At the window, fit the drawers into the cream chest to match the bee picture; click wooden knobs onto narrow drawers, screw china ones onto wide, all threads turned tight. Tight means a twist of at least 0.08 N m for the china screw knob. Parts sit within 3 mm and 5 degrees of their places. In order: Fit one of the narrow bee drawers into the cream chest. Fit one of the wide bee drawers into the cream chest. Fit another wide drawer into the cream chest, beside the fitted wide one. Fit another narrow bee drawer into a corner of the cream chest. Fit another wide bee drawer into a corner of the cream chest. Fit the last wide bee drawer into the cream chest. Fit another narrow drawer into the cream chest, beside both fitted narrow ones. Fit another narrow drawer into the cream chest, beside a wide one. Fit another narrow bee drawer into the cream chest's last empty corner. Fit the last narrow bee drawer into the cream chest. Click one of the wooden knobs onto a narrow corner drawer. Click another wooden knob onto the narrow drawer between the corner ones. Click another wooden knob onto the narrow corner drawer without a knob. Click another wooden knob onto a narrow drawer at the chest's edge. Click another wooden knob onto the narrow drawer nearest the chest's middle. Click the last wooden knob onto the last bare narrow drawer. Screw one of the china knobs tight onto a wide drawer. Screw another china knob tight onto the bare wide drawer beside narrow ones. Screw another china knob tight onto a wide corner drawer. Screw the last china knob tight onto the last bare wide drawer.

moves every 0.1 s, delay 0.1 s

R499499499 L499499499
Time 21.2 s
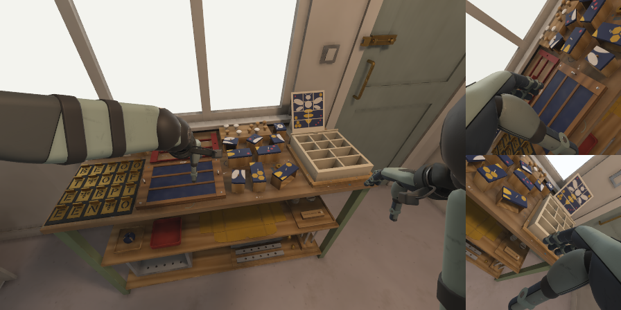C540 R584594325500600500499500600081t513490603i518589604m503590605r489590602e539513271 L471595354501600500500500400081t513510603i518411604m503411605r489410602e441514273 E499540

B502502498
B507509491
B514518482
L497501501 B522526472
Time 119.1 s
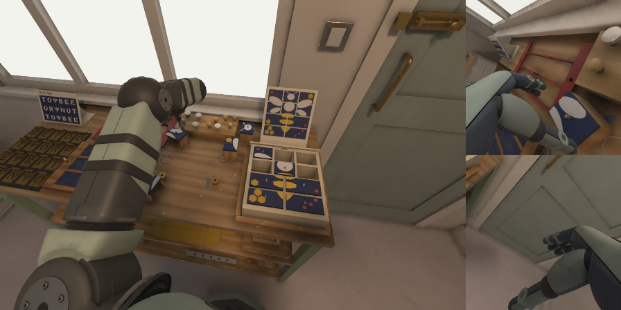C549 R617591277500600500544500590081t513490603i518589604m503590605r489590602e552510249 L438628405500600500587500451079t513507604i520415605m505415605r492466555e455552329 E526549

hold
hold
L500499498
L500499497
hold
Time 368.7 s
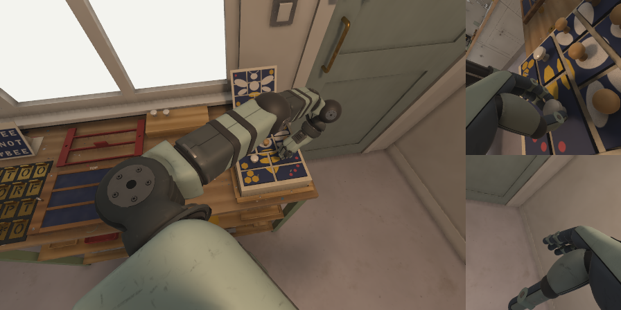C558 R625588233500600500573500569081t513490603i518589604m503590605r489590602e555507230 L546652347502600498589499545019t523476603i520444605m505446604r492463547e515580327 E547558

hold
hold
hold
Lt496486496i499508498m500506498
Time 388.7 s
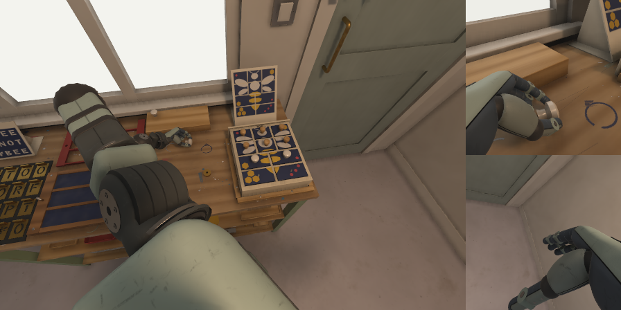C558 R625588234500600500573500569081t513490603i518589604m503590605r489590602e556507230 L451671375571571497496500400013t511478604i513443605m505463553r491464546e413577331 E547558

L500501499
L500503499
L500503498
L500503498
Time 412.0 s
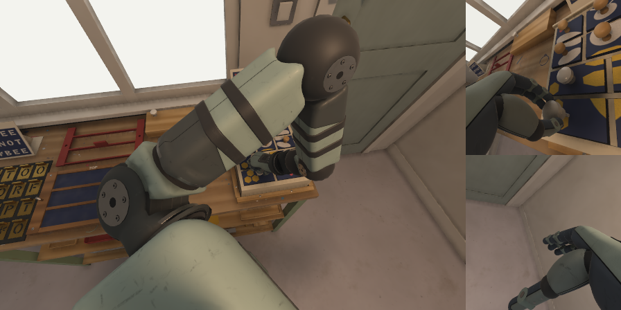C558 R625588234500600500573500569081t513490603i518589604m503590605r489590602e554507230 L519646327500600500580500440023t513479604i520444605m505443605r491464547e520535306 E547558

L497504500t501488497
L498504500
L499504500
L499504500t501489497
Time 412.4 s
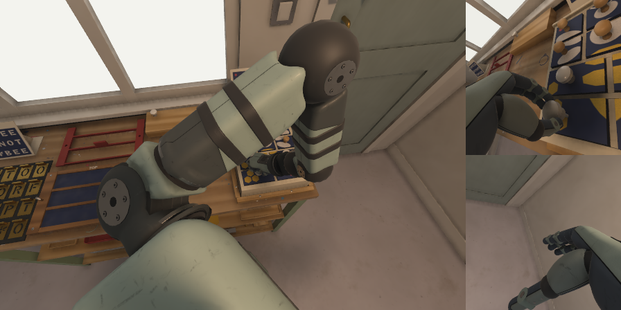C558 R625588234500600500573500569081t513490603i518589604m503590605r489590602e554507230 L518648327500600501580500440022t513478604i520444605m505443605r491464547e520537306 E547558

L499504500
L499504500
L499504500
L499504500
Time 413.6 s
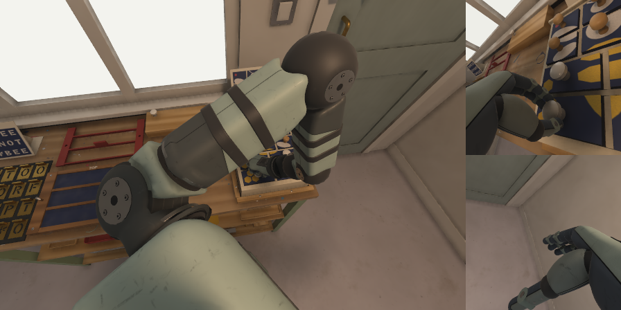C558 R625588234500600500573500569081t513490603i518589604m503590605r489590602e554507230 L518651327500600501580500440022t512478604i520444605m505444605r491464547e522540307 E547558

L499500500500525500500
L499500500500544500500
L499500500500552500500
L499500500500553500500
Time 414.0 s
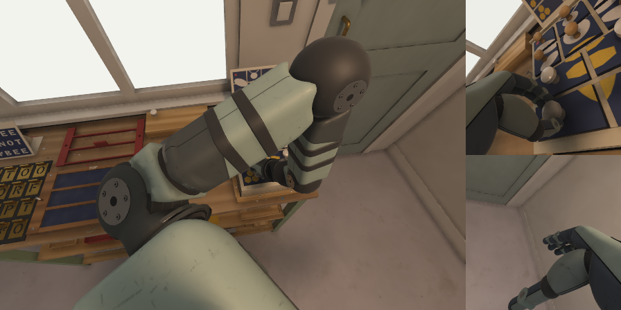C558 R625588234500600500573500569081t513490603i518589604m503590605r489590602e554507230 L518651327500600501548501412022t513479604i519444605m505444605r491464547e523538302 E547558

L499500500500553500500
L499501500499553500500t501488497i499508498
L498501500499551500500
L498501500499547500500
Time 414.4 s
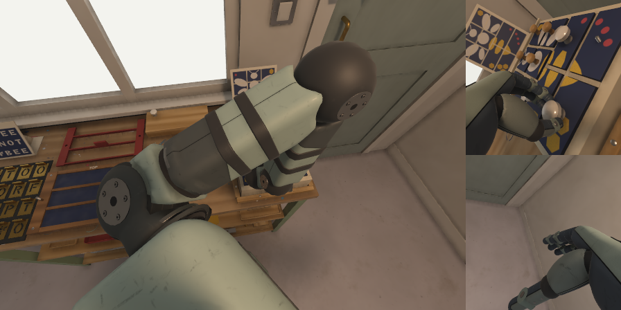C558 R625588234500600500573500569081t513490603i518589604m503590605r489590602e554507230 L518651327500600500475500403022t513478604i520444605m505444605r491464547e524539300 E547558

L497502500500539500500
L497502500499529498500
L498501500498525499500
L498501500499528500500
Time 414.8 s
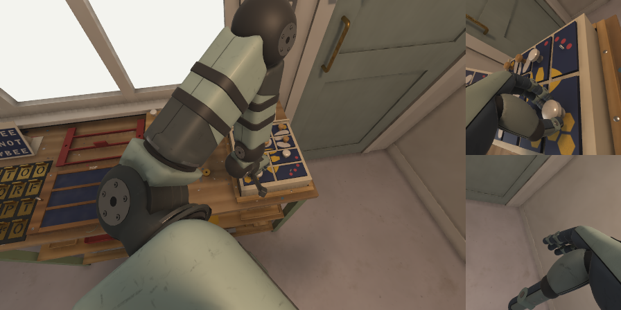C558 R625588234500600500573500569081t513490603i518589604m503590605r489590602e554507230 L518651327501600500431500428022t514478604i520444605m505444605r491464547e506536325 E547558

L497502500500537501500
L498502500501546501500t499488497
L499501500500552500500
L499501500499554500500i499510498
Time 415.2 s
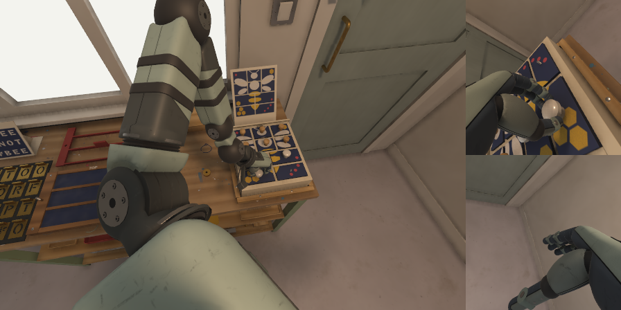C558 R625588234500600500573500569081t513490603i518589604m503590605r489590602e555507230 L519651327500600501403500476022t514477604i520443605m505443605r491464547e475540342 E547558

L499501500499554500500
L499501500499554501500
L499501500500554501500t500490498i499508498
L499501500499554501500t500491498i499507498
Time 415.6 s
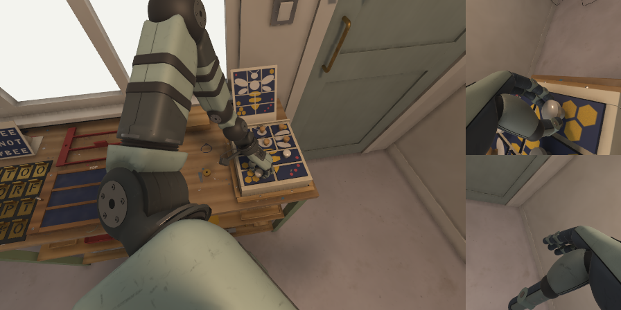C558 R625588234500600500573500569081t513490603i518589604m503590605r489590602e555507230 L519651327501600502413500550022t513478604i520444606m505443605r491464547e473539342 E547558

L499500500499554501500m501503499
L499500500499554501500t500492498
L499501500500554501500
L499500500500554501500
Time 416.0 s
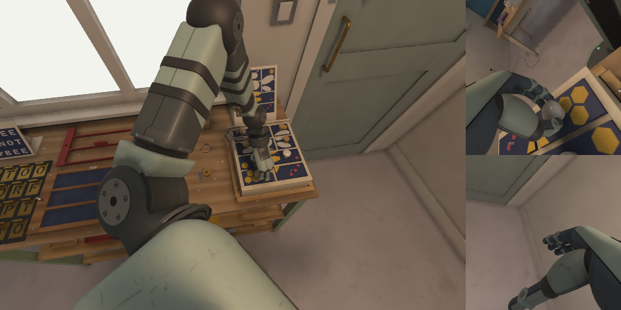C558 R625588234500600500573500569081t513490603i518589604m503590605r489590602e555507230 L519651327502600501472500596022t512478604i520444605m506443605r491464547e488539338 E547558

L499500500500554501500t501491498
L500500500500554501500t502490498
L500500500500554501500
L500500500500548501500
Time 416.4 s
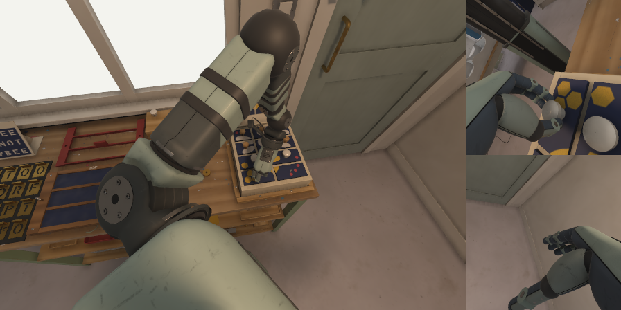C558 R625588234500600500573500569081t513490603i518589604m503590605r489590602e554507230 L518651327502600500546499589022t513479604i520444605m506443604r491464547e509541325 E547558

L500499500500528501500
L500500500500510500500
hold
hold
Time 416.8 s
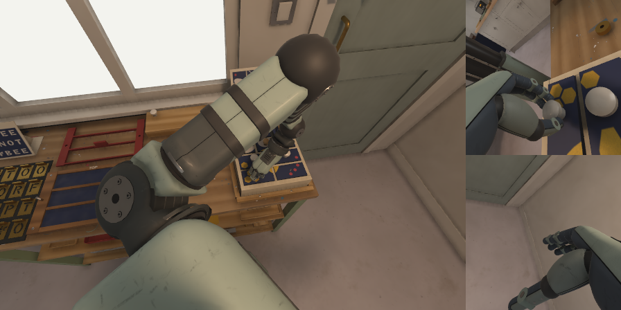C558 R625588234500600500573500569081t513490603i518589604m503590605r489590602e554507230 L519651327501600500574499567022t513478604i520444605m506443605r491464547e520543313 E547558

Lt500494499i499505499m500502500
Lt500499500i500501500m500501500
Lt501500500i500499500m500499500
L499500500500496500500t500501500
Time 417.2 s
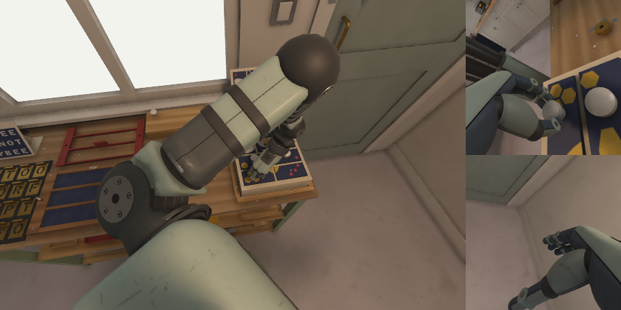C558 R625588234500600500573500569081t513490603i518589604m503590605r489590602e554507230 L519651327501600500574499567024t513479604i520443606m506443605r491464547e520543313 E547558

L498500500500478500500i500499500m500499500
L498500500500458500500t500501500i500499500m500499500
L497500501500447500500t501504500i500496500m500496500
L497499500500444500500t501507500i500492500m500493500r500501503
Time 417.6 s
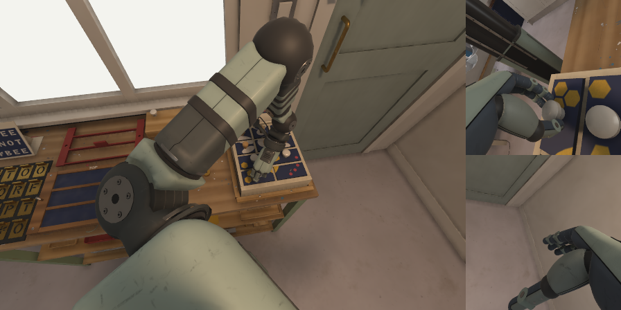C558 R625588234500600500573500569081t513490603i518589604m503590605r489590602e554507230 L518651327501600500542500591027t513481604i520442606m506441605r491464547e513542322 E547558

L498499499500444500500t500506500m500492500r500502505
L499499498500445500500m500496500r500502506
L499499499500445499500e448497523
L500499499500445499500i499500500r500500503
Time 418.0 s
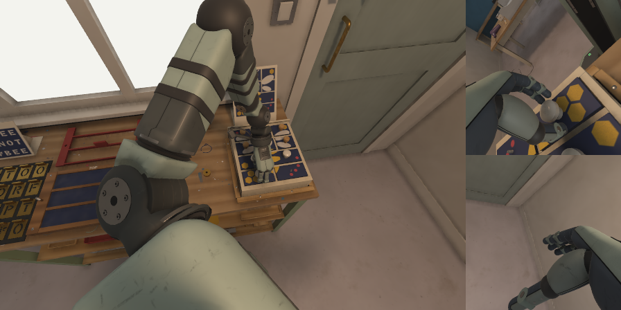C558 R625588233500600500573500569081t513490603i518589604m503590605r489590602e555507229 L519651327500600500464500593040t513487604i521434606m506433605r491466553e492540336 E547558

L499499499500445500500
L499499499500445500500
L499499499500445500500r500500501
L499499499501445500500
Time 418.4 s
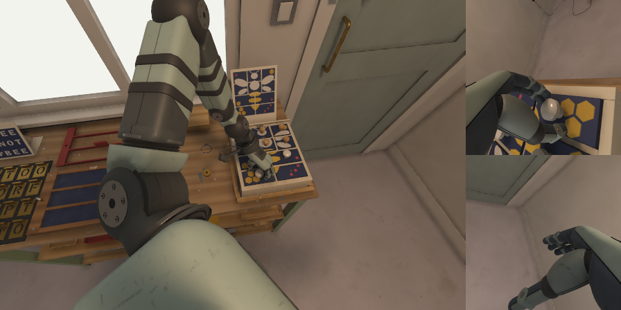C558 R625588233500600500573500569081t513490603i518589604m503590605r489590602e555507230 L519651327500600500408501540041t513487604i520434606m506434605r491466555e474539342 E547558

L500499500501445500500
L500498500501447500500
L500498500501459499500
L501498499501471499500
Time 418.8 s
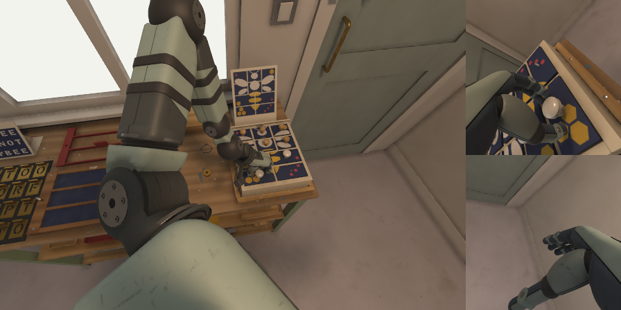C558 R625588234500600500573500569081t513490603i518589604m503590605r489590602e555507230 L519651327500600499406500466041t513487604i520434606m506434605r491466555e473540343 E547558

L501499499501478500500
L500499499501480500500
L500499499500479500500
L500499499500479500500
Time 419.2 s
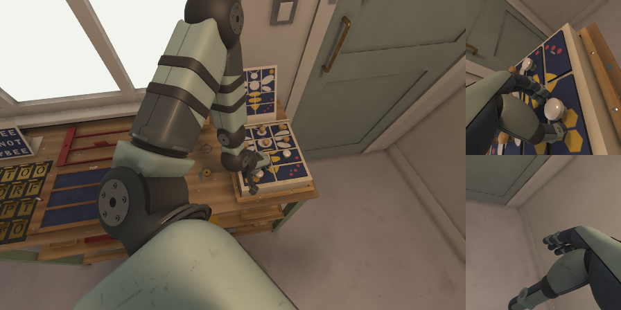C558 R625588234500600500573500569081t513490603i518589604m503590605r489590602e555507230 L519651327500600500422500438041t513487604i520434606m506434605r491466555e488537337 E547558

L501499499500479499500
L500499499500479499500
L500499500500479500500e539507458
L499499500501479500500e525507473
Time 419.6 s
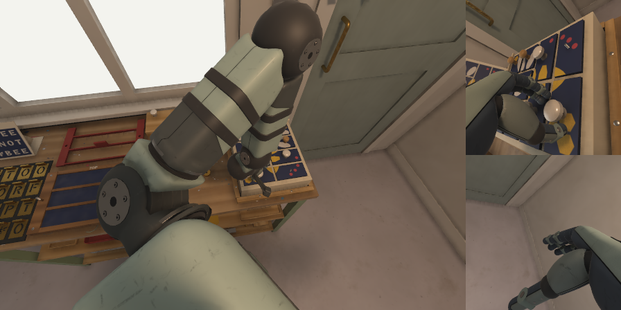C558 R625588234500600500573500569081t513490603i518589604m503590605r489590602e554507230 L518651327500600499446500416041t513487604i520434606m506434605r491466555e516537314 E547558

L499499500500474500500e515508483
L499500501500464500500e509507492
L499499501501454499500
L499499500501447499500e504502494
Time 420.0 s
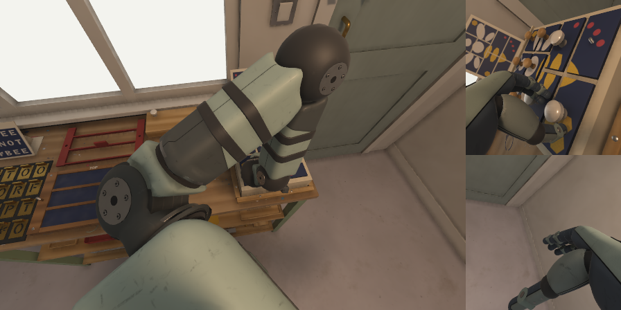C558 R625588234500600500573500569081t513490603i518589604m503590605r489590602e555507230 L519651327501600500492500400041t513487604i520434606m506434605r491466555e521539308 E547558

L499499500500445500500
L499499500500445500500
L498499500500445500500
L498500500500445500500
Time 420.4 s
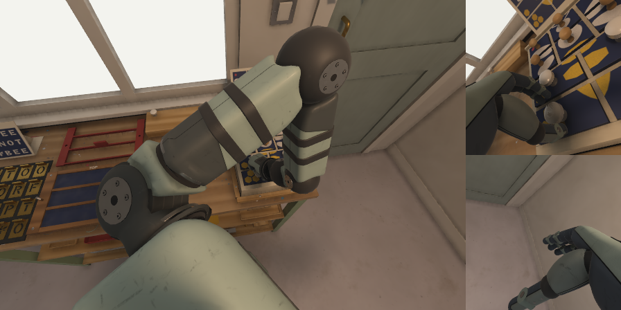C558 R625588234500600500573500569081t513490603i518589604m503590605r489590602e554507230 L519650327501600501565500424041t513487604i520434606m506434605r491466555e520540311 E547558

L498500499499449500500
L498499499499469500500e495506512
hold
L498499499500499500500
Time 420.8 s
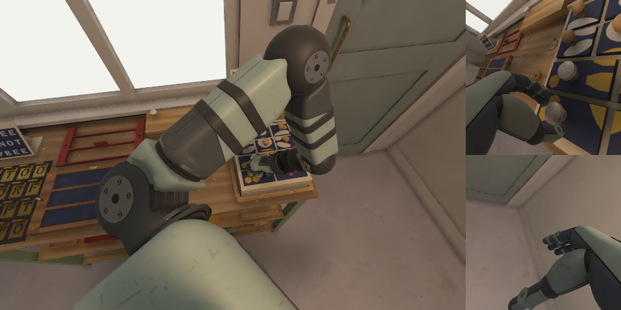C558 R625588233500600500573500569081t513490603i518589604m503590605r489590602e554507229 L519650327501600500592499462041t513487604i520434606m506434605r491466555e517542316 E547558

hold
L499500500t500498500i500503500m499502500
L500501500t500494500i500506500m499505500
L501502499t500491500m500508500
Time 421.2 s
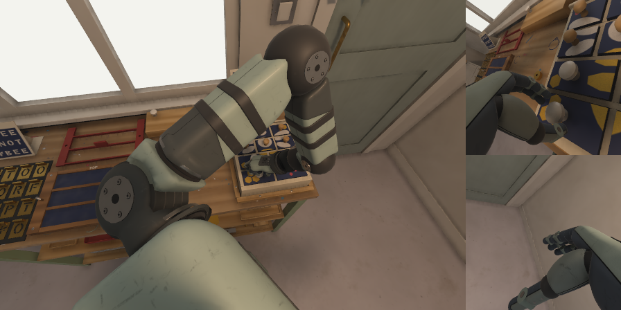C558 R625588234500600500573500569081t513490603i518589604m503590605r489590602e554507230 L519650327501600500592499462036t513485605i520437606m505436605r491466555e518542316 E547558

Lt500495500i500506500m500504500
Lt500496500i500506500m500504500
Lt500496500m500504500
L499500500500505500500t500495499i500503499m500502500
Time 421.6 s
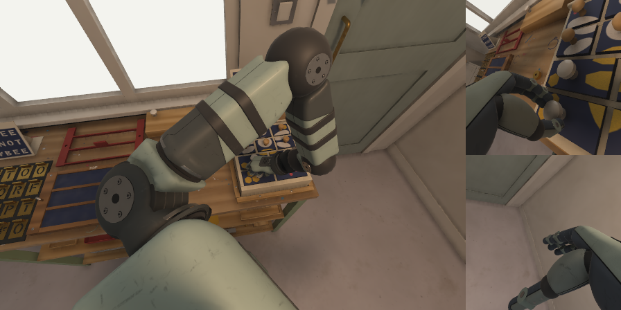C558 R625588234500600500573500569081t513490603i518589604m503590605r489590602e554507230 L519651327501600500592499462025t513480605i520442606m505441605r491466555e518543316 E547558

L499500500500524500500t501486496i499507498m500506498r500500498
L499501500500542500500t501480493i499510496m500508496
L499500499501551500500t501483494i499508497m500507497r500500497
L499499499501553500500t501482495i499510498m500509498
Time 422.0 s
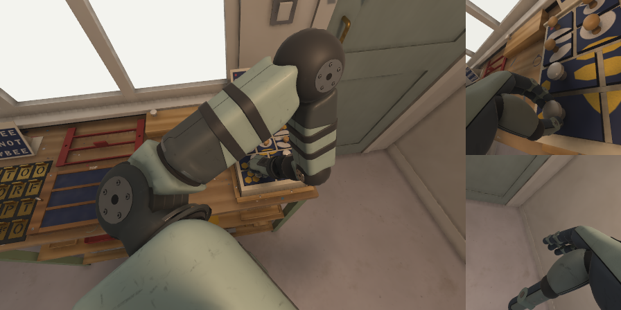C558 R625588234500600500573500569081t513490603i518589604m503590605r489590602e554507230 L519651327501600500570499429021t513477604i520444605m505443604r491466554e520541311 E547558

L499500500500553500500t501481494i499511497m500509497r500500498
L499500501500553500500t502478492i498513496m499511496r500500498
L499500500500553500500i498512496r500500498
L499501500500552500500t502479493i498511497m500510497r500500498
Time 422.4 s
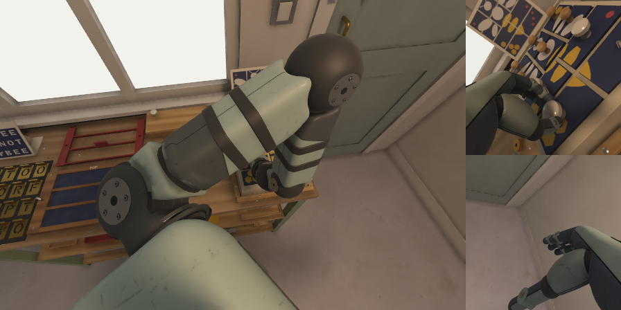C558 R625588234500600500573500569081t513490603i518589604m503590605r489590602e554507230 L519651327500600500501500400021t513477604i520444605m505443605r491466551e523539305 E547558

L499501500499548500500t502481494i499510497m500509497r500499498
L499502500499541499500t501482494m500508497r500499498
L499502500499533498500t501484495i499509498m500508498r500499498
L499501500498526497500t501485496i499508498m500507498r500499498
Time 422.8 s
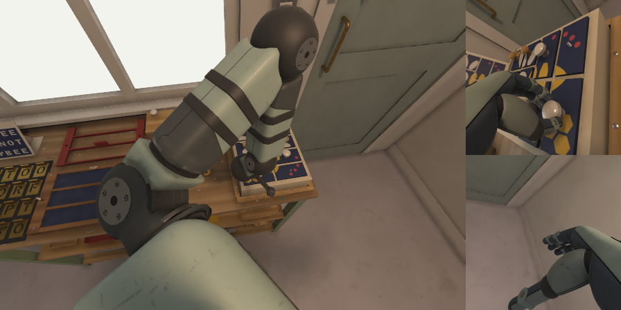C558 R625588234500600500573500569081t513490603i518589604m503590605r489590602e554507230 L519651327500600499441500419021t513477604i520444605m505443604r491465549e512538319 E547558

L499501499497525497500t501486496
L499502499499533500500i499507498m500506498r500499499
L498502499503546502500
L499501500503553501500
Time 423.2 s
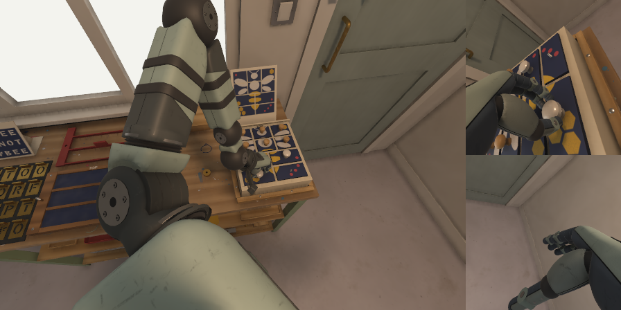C558 R625588234500600500573500569081t513490603i518589604m503590605r489590602e555507230 L519651326501600498413500451021t513477604i521444605m505443605r491464547e478541342 E547558

L500501500501555500500t501484496i498509498m500508498
L500501500500554500500t501482494i498510497m500509497
L500500500499554500500t502481494
L500500500499554500500
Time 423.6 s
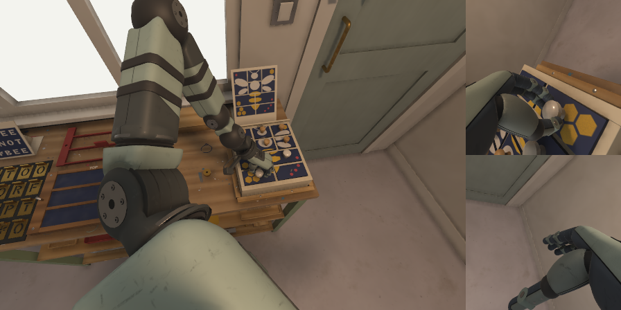C558 R625588234500600500573500569081t513490603i518589604m503590605r489590602e555507230 L520651327501600501406500534021t513477604i520444605m505443605r491464547e467541344 E547558

L500501500499554501500t501482494
L500501499500554501500
L500500499500554501500
L500500499500554500500
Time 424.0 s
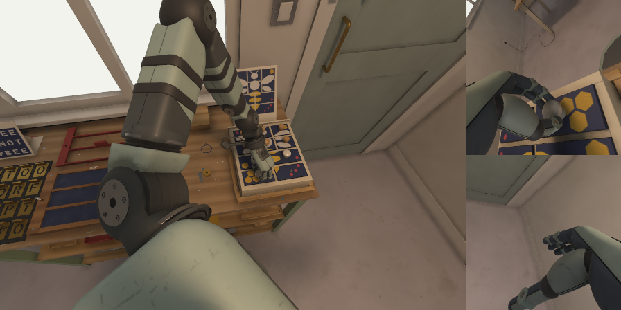C558 R625588234500600500573500569081t513490603i518589604m503590605r489590602e555507230 L519651327502600501448500585021t513477604i520444605m505443605r491464547e477540342 E547558

L500500499500554501500
L500500499500554501500
L500499499500554501500
L501500499500553501500
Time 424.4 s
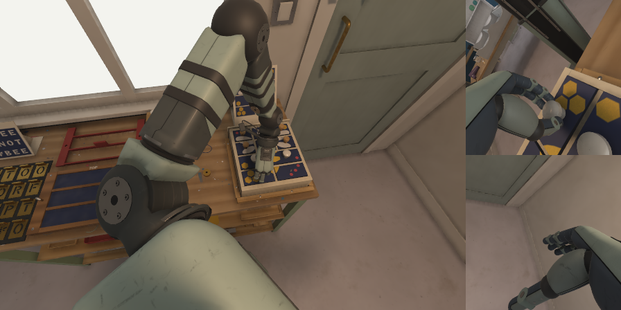C558 R625588234500600500573500569081t513490603i518589604m503590605r489590602e555507230 L519651327502600500521499598021t513477604i520444605m505443605r491464547e498540333 E547558

L501500499500551501500
L501499499500545501500t501483495i499509498m500507498
L500499499500528500500
L500499499500511500500
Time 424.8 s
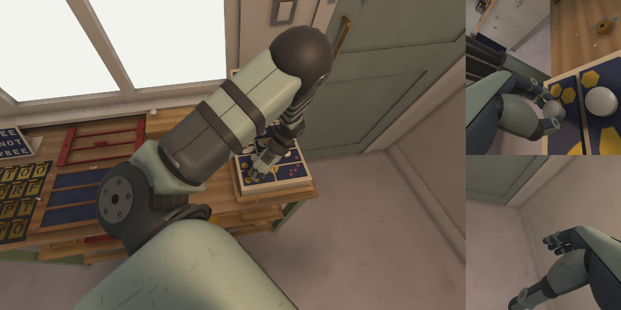C558 R625588234500600500573500569081t513490603i518589604m503590605r489590602e554507230 L519651327502600499577499564021t513477604i521444605m505443605r491464547e518542315 E547558

hold
Lt500485496i498509498
Lt500490497i499506498m500505498
Lt500497500i500502500m500501500
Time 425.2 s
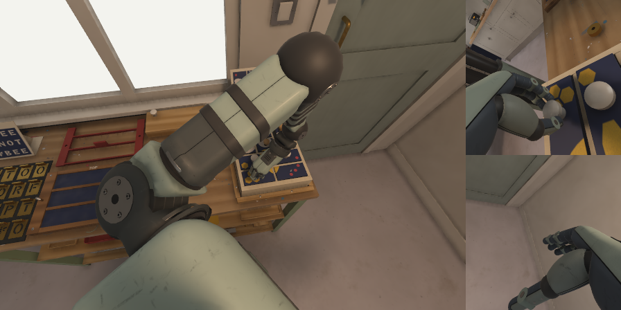C558 R625588233500600500573500569081t513490603i518589604m503590605r489590602e554507230 L519651327502600499580499560021t513477604i521444605m505443605r491464547e520542311 E547558

Lt501500500i500499500m500499500
Lt500501500
L499500500500495500500i500499500m500499500
L499500500500476500500t500501500i500499500m500499500
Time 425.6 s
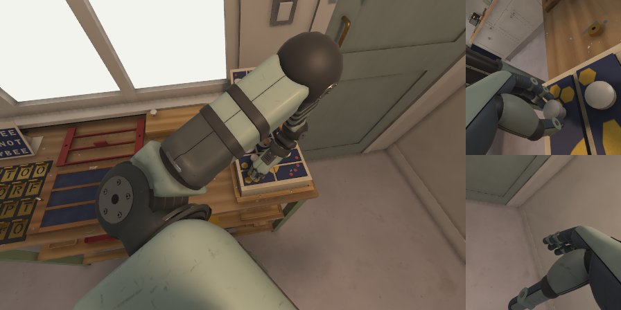C558 R625588234500600500573500569081t513490603i518589604m503590605r489590602e554507230 L519651327502600499579499561025t514479604i521442606m505441605r491464547e520542312 E547558

L498500500500457500500t500503500i500497500m500497500
L497500500500447500500t499507500i499493500m500493500r500501503
L497500500499446500500t499507500r500502505
L498500500499445500500r500502506e442501540
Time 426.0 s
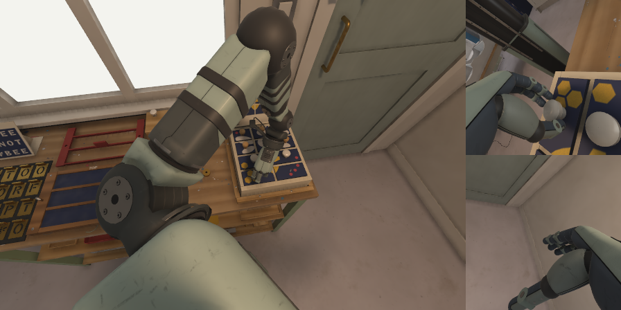C558 R625588233500600500573500569081t513490603i518589604m503590605r489590602e554507230 L519651327502600500531500595034t513483604i521437606m505437605r491464548e507541326 E547558

L499499499499446500500m500499500r500501505
L499499498499446500500
L499499498500446500500r500500502
L499499499500446500500
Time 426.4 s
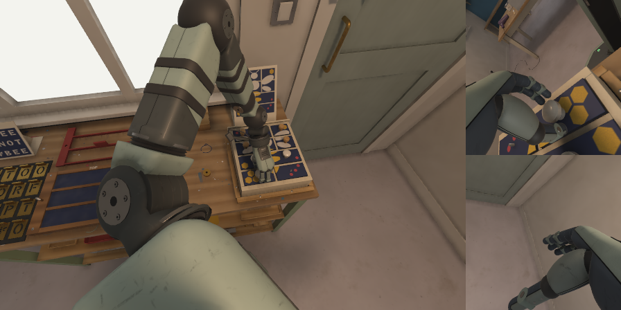C558 R625588233500600500573500569081t513490603i518589604m503590605r489590602e555507230 L519651327502600499455501589040t513487604i520434606m505434605r491466554e485541340 E547558

L499499499500447500500r500500501
L499499499499446500500
L500499499500446500500e473506505
L500499500500446500500
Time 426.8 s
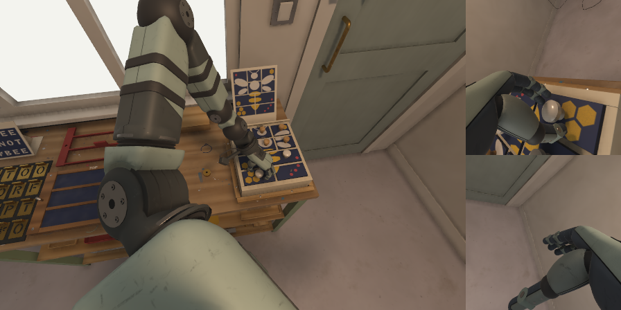C558 R625588234500600500573500569081t513490603i518589604m503590605r489590602e555507230 L519651326501600499405502532040t513487604i520434606m505434605r491466555e468541343 E547558

L500499500500449500500
L500499500500457500500
L500499499501465501500
L500499499501469501500
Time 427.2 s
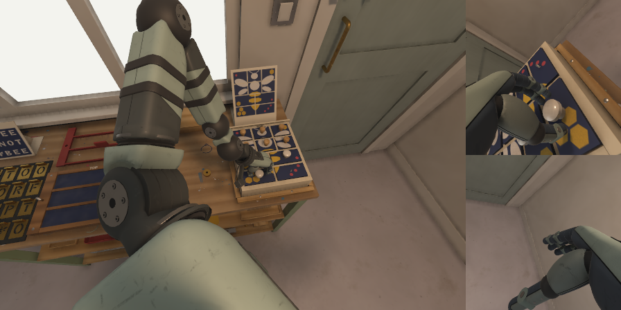C558 R625588234500600500573500569081t513490603i518589604m503590605r489590602e555507230 L519651327502600499406501466040t513487604i520434606m505434605r491466555e466543345 E547558

L500499499501472500500
L500499499500476499500
L500499499500478499500
L500499499500479500500
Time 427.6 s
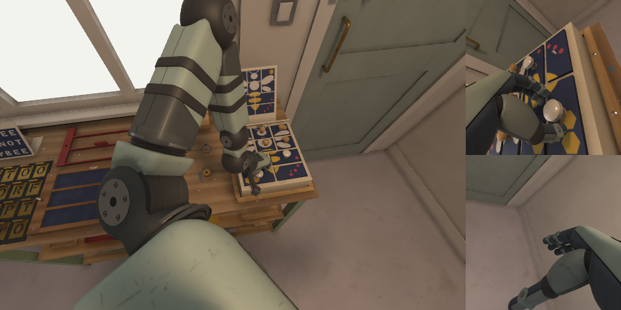C558 R625588234500600500573500569081t513490603i518589604m503590605r489590602e555507230 L519651327501600499425500434040t513487604i520434606m505434605r491466555e486539339 E547558

L501498499500480500500
L501499500500478500500
L500499500500473500500e544507455
L499499500500469500500e527509472
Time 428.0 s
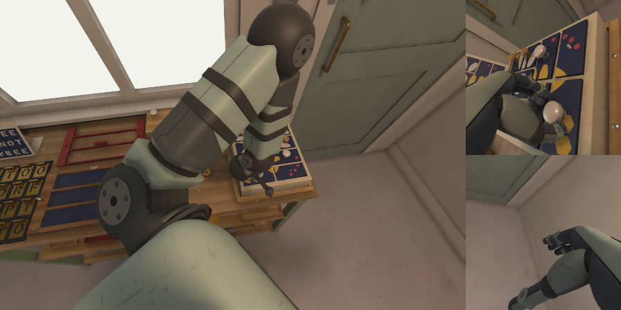C558 R625588234500600500573500569081t513490603i518589604m503590605r489590602e554507230 L519651327501600499448500415040t513487604i520434606m505434605r491466555e511537320 E547558

L499499501500467500500e513508486
L499500501500460500500e509504489
L499500501500452500500
L499499500500447500500
